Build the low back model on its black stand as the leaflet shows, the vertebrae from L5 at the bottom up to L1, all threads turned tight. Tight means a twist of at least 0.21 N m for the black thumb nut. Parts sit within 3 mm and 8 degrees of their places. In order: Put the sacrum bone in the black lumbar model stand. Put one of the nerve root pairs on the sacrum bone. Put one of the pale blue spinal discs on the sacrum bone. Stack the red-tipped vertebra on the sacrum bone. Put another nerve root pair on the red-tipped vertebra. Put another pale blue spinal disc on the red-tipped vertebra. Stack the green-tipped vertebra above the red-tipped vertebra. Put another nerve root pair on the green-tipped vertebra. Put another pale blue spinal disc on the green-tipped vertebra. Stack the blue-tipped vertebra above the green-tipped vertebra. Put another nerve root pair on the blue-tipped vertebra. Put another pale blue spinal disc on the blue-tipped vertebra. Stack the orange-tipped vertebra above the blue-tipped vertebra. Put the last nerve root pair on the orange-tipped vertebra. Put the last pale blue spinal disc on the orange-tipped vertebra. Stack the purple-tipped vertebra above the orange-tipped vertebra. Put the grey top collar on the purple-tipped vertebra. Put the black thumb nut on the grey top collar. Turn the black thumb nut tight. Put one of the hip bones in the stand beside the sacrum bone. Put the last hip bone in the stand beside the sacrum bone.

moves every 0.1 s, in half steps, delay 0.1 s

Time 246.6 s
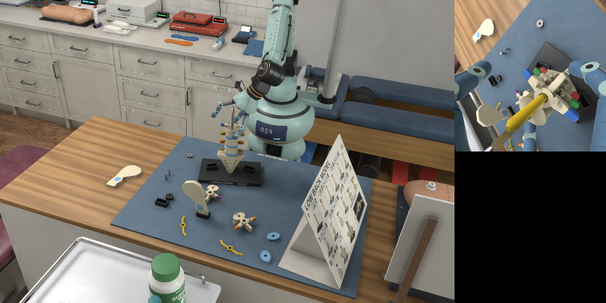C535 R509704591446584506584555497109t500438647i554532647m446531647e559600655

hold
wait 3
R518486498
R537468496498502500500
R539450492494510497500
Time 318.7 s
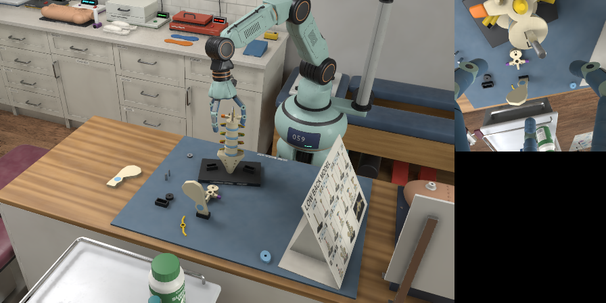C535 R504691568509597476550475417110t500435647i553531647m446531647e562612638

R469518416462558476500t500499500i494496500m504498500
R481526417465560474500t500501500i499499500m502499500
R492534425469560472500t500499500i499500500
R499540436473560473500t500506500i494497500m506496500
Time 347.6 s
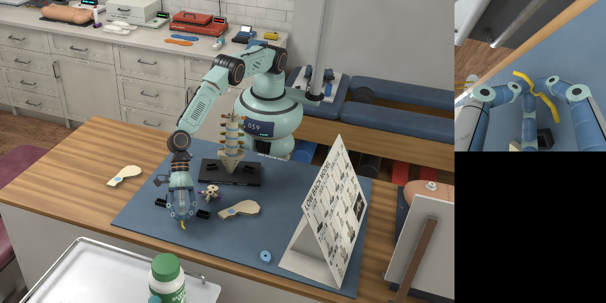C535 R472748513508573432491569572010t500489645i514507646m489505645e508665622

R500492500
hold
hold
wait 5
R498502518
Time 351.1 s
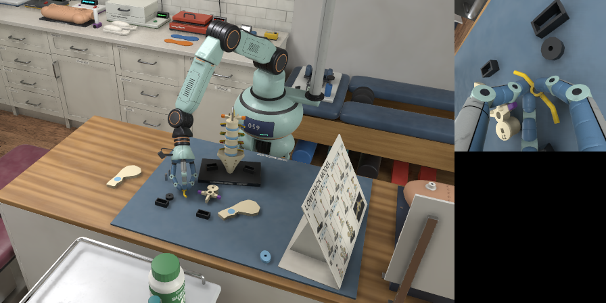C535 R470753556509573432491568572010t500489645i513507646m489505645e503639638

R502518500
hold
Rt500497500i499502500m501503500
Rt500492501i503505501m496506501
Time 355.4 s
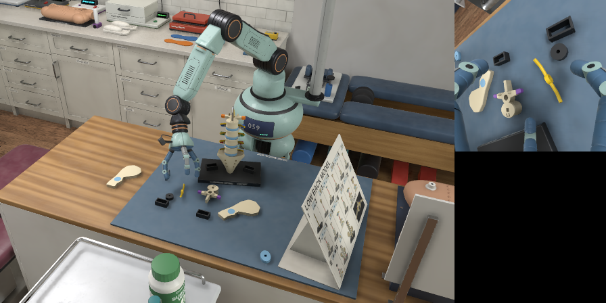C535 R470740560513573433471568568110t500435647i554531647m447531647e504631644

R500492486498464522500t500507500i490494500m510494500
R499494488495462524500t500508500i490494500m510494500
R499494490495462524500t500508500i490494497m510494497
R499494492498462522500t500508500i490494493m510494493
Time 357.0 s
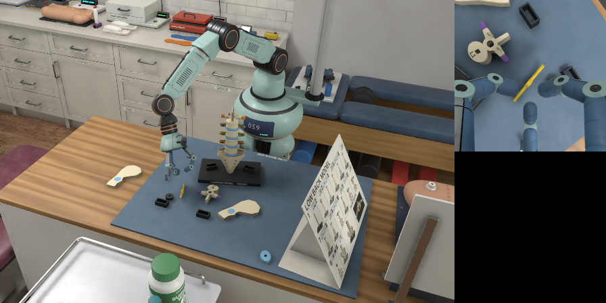C535 R467739559526587457404519481025t500477633i517510633m483510632e502639639

R497510508504462523500t500501500i499499500m501500500
R499510510504462521500t500502500i497499499m503498499
R501510508504460521500t500501500i500501500m501500500
R503512508504460521500t500502501i502501501m499501501
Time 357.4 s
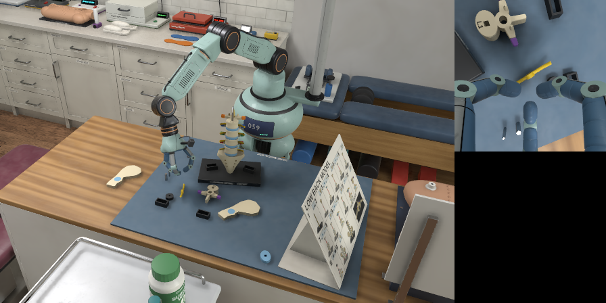C535 R466741561523591466412505453020t500480632i514508632m485509632e502640637

R503512508504460519500m498501501
R503512508504460519500t500501500
R505512507504460519500
R507512507504458519500
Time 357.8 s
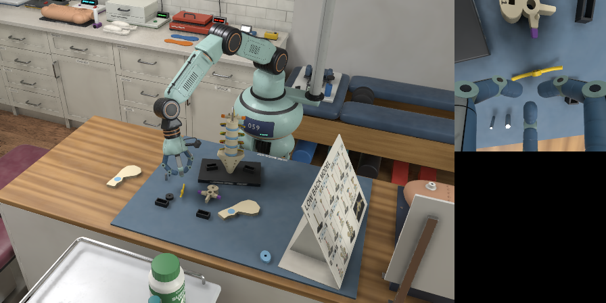C535 R467744563518595475430495428022t500481633i516509633m484509632e504641636

R507512507504458517500
R505510507504460517500
R506510505506460517500
R506510505506458515500
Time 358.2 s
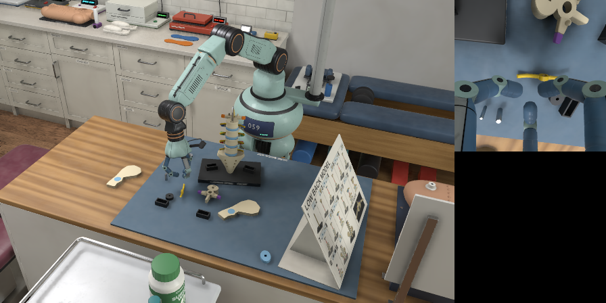C535 R468746564512598483457490410022t500481632i517509633m484509633e506641634

R506510505506458515500
R504508504504460515500
R504506502505460513500
R502504502505470509500
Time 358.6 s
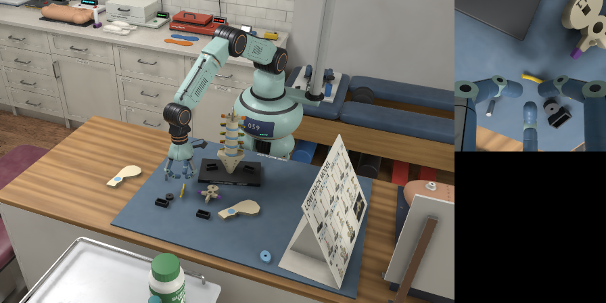C535 R469748565506599490488491401022t500481632i517509633m484509633e509641632

R502504502504486504500
hold
R500500500
hold
R500500500500494502500
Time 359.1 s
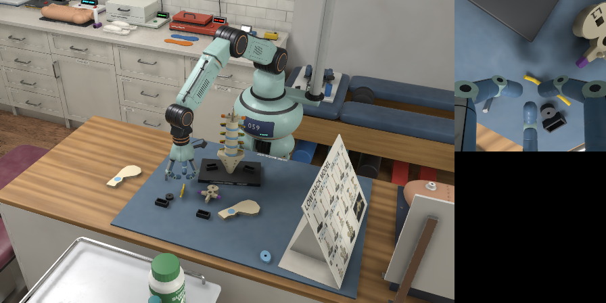C535 R469749566504600492498493400022t500481632i517509633m484509633e510641631

R502502500501484506500
R502504500503480506500
R502502500504482504500
R500502502502488504500
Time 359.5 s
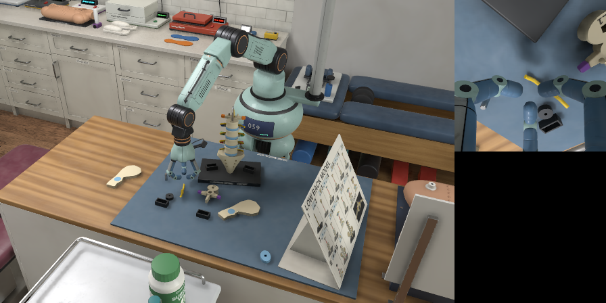C535 R469749566502600494508494400022t500481632i517509633m484509633e510641631

hold
R500500500
hold
hold
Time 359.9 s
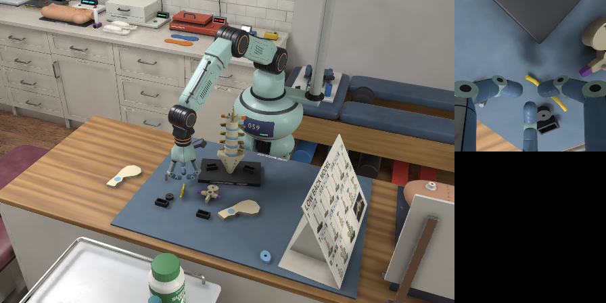C535 R469749566500600494513495401022t500481632i517509633m484509633e511641631

R500514496502482500500
R503530494502466500500
R503538494500468498500
R503534494500480500500
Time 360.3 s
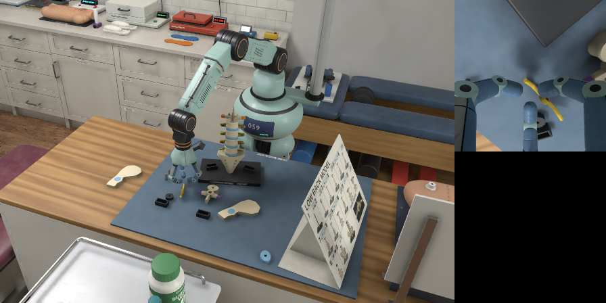C535 R469754565501600496528495404022t500481632i517509633m484509633e510644629

R500530498500490500500
R500526498
R500516500
hold
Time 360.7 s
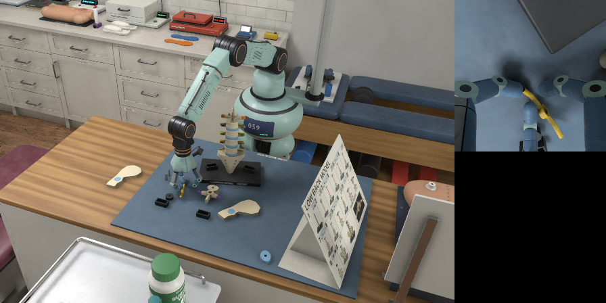C535 R469759565502600496535495406021t500481632i517509633m485509631e509648627

hold
Rm498501502
Rm498502503
hold
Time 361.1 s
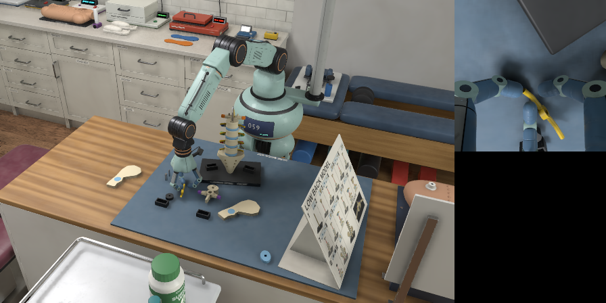C535 R470759565502600495535495406021t500481632i517509633m485508631e509649627

Rm497502503
hold
Rm497502504
Rm496503504
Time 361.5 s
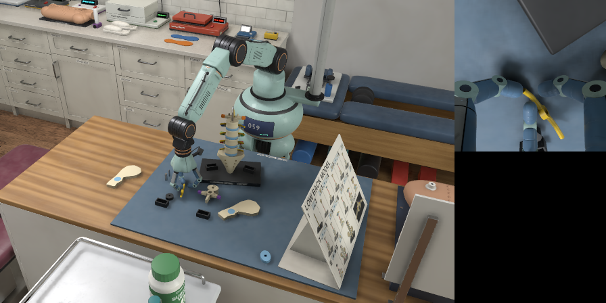C535 R470759565502600495535495406021t500481632i517509633m485509631e509648627

R502502500
Rm496503504
R500502500
hold
Rt500505500i495498500m503499501
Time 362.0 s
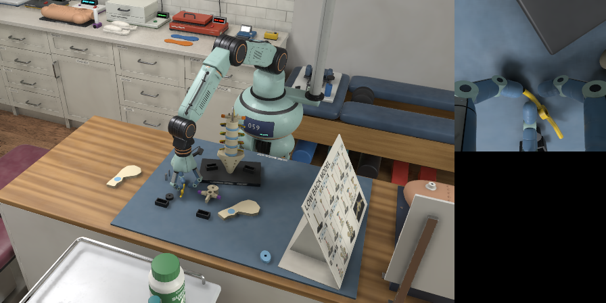C535 R470759565502600495535495406022t500481632i517509633m484509632e509648627

Rm504498501
R500502500i495497499m504498500
Rt500499500i495497500m504498501
Ri496497500m504498500
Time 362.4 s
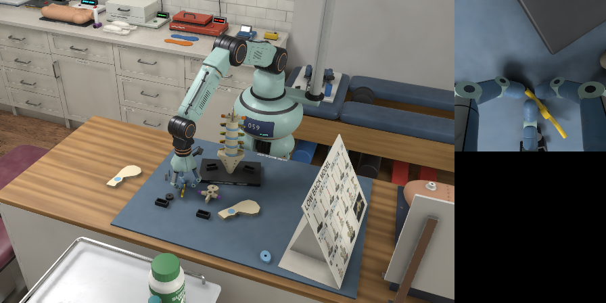C535 R469759565502600495535495406013t500485633i512507633m488507632e509648627

Ri496498500m504498500
Ri495497500m504497500
Rm504497501
Ri499500500m504498501
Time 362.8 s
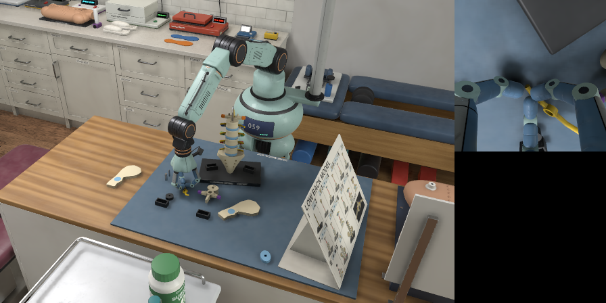C535 R470759565502600495535495406008t500483633i508504633m493505632e509648627

R500502500t500503499i498499498m501500499
Rt500505497i495498495m503498496
Rt500505498i494497496m504498497
Rm504498497
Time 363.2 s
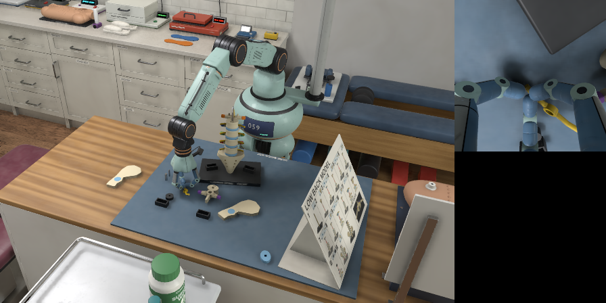C535 R470759565502600496535495406004t500485632i507503632m494503632e509648627

Rt500503502i500502501m502500501
Rt500503502
Rt500504501
Rt500504500
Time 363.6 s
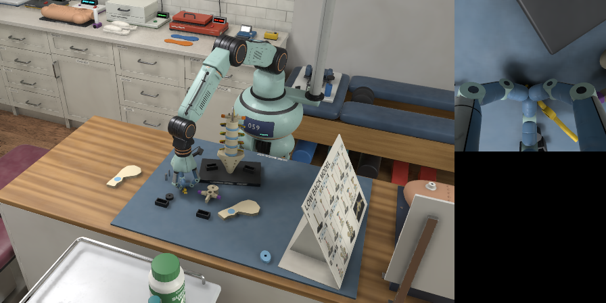C535 R470759565502600495535495406001t500489632i507503633m494502633e509648627

R500504500t500505500m502499500
Rt500503500i499500499m501499499
Rt500502498i495497497m504497497
R500502498t500503498i493496496m506496496
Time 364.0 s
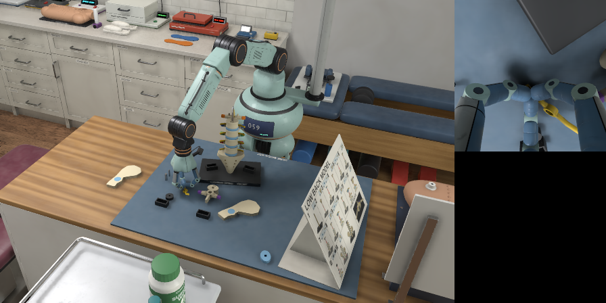C535 R470759565502600495535495406000t500493633i508505634m495504633e509648627

Rt500503498i493496496
R500502500
hold
hold
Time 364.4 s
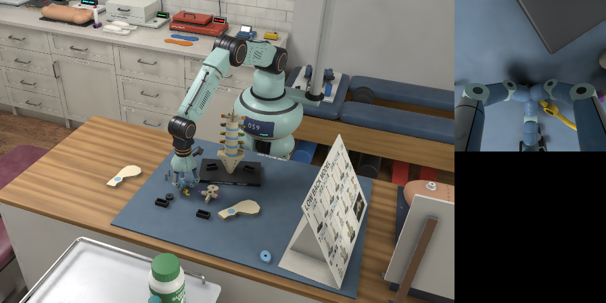C535 R470759565502600495535495406000t500492632i507503633m495504633e509648627

R500502500t500502498i495498496m504497496
Rt500496499i501501498m498501498
Rt500491501i507505499m491505500
Rt500489501i509506500m489506500
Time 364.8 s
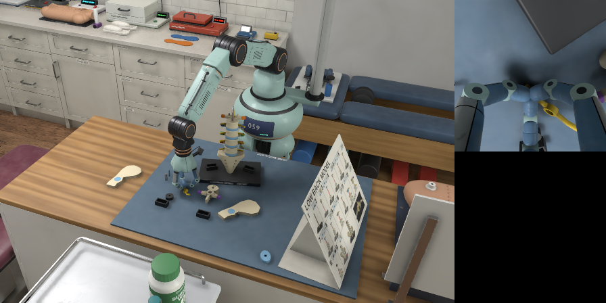C535 R470759565502600496535495406000t500491632i507504633m494504632e509648627

Rt500491501m491505501
Rt500493501
Rt500498500
Rt500501500
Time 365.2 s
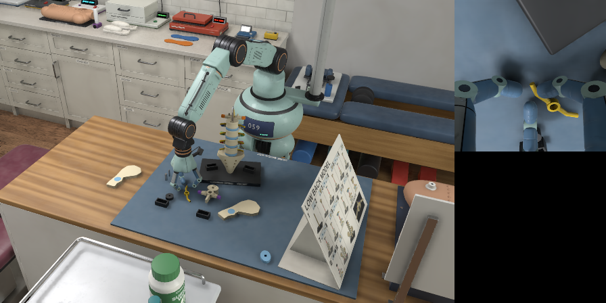C535 R470759565502600496535495406022t500480633i516509633m484509632e509648627

R500488500
R500470502
R500456504
R500452504
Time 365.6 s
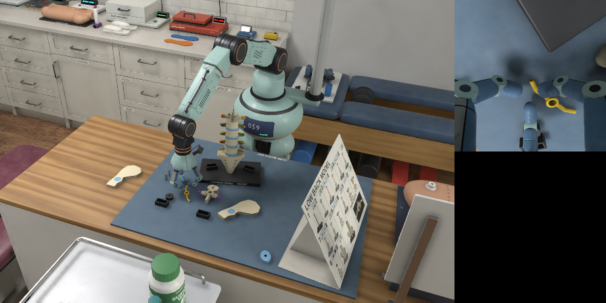C535 R470756565502600495535495406022t500481633i516509633m484510633e510647628

R500464502500500500500
R500482500
R500496500
hold
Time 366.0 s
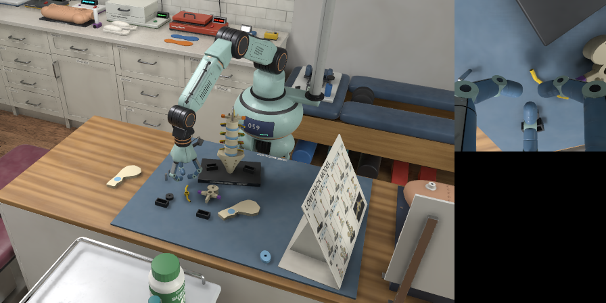C535 R470749565501600495535495406022t500481633i516509633m483510633e511642630

hold
R503516492502490502500
R505532487506480503500
R506540485506478503500
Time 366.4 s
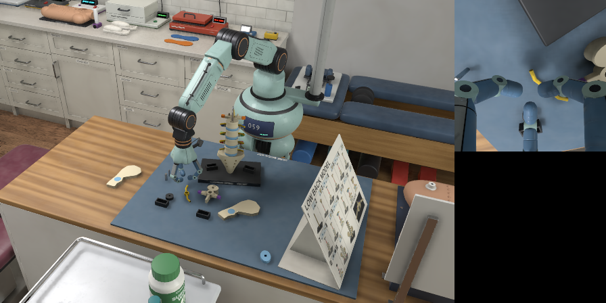C535 R470751564501600496539496408022t500481633i516509633m483510633e511643629

R503538486504484502500
R503534494502492502500
R502528498
R500516500
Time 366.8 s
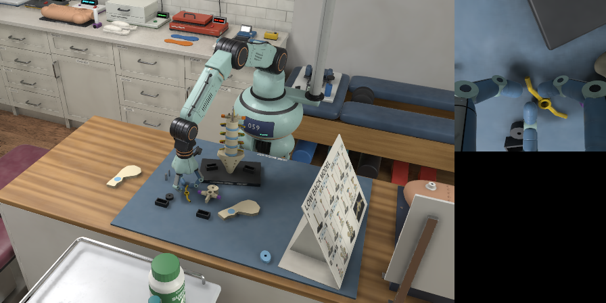C535 R471759562500600499548500412022t500481633i516509633m483510633e511650626

hold
hold
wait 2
R500502500
hold
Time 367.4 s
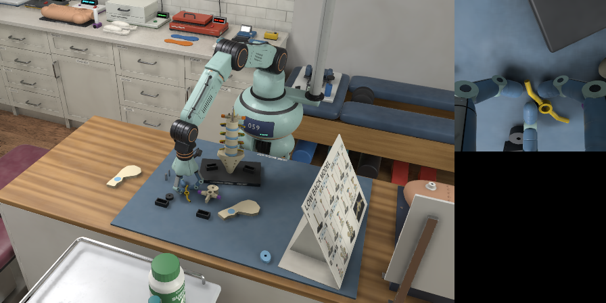C535 R471760562500600499548500412022t500481633i516509633m483510633e510652625

R500502500
R500502500
hold
R500502500t500505500i496497500m504497500
hold
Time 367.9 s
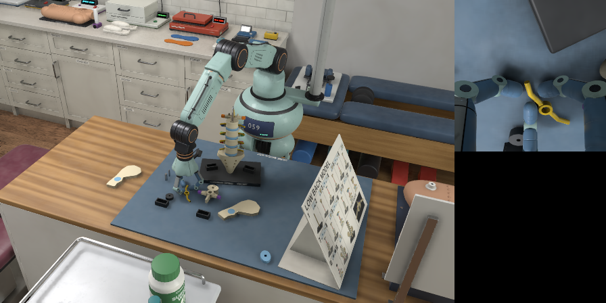C535 R471761562500600499548500412022t500481633i516509633m483510633e510652625

Rt500505500i496497500m504497500
Rt500504500i495498500m505498500
Rt500504500i495498500m505498500
Rt500504500i495498500m505498500
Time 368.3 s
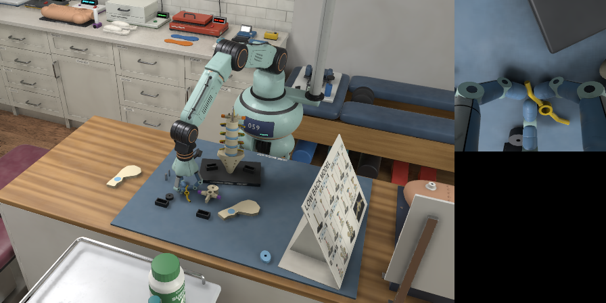C535 R471761562500600499548500412011t500487633i512507633m488507633e510652625

R500502500t500504500i500500499m502499500
Rt500501499i497499498m502499498
Rt500502497i495497496m505497496
hold
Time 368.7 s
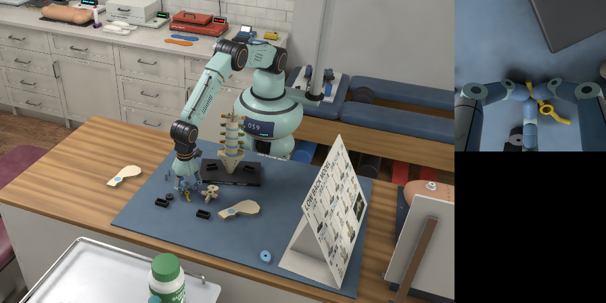C535 R471761562500600499548500412006t500490632i510506633m491505633e510652625

Rm504499497
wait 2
Rt500502499m504500498
R500502500
hold
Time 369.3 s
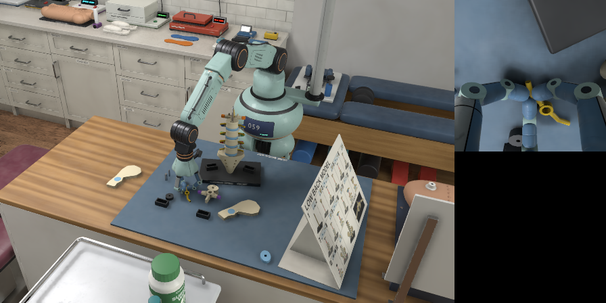C535 R471761562500600499548500412005t500490632i510506632m491504632e510652625

hold
R500492500
R500480500
R500466500
R500454502502502500500
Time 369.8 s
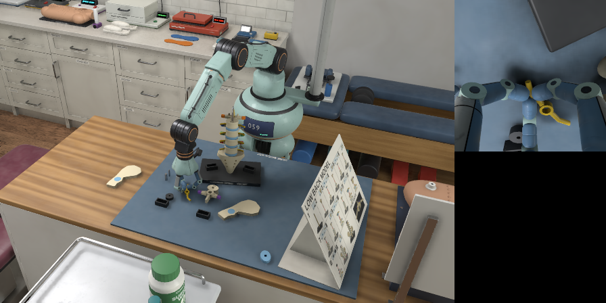C535 R471759562500600499548499412005t500490632i510506632m491504632e511651625

R501434506502512500500
R505412513500526500500
R510396523500538500500
R512394534500546498500
